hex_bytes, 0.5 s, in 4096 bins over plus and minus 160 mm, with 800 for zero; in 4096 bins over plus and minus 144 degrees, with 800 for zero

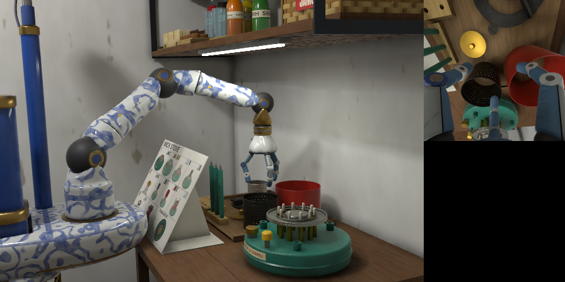R 160 355 1545, 0 100 -2, 96 0 -30, 88, tips 0 -52 147, 45 26 147, -45 26 147. Base. Camera 500, 0 14 99, 100 3 0

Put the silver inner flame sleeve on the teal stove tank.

DDE62B8707E980D79A615800800800800800800800800800800800800
